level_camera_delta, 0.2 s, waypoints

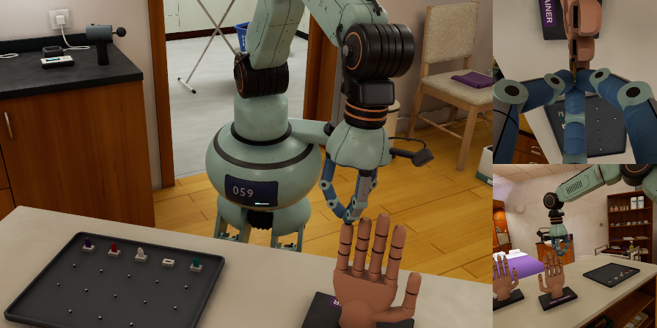R 162 439 657, -6 100 -4, -80 -7 -60, 0, tips 0 -9 146, 7 4 147, -6 4 146. Base. Camera 684, 1 48 88, 100 -1 0

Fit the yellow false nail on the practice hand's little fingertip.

R499504499506500497499t500504498i497495497m502499499 B500500500
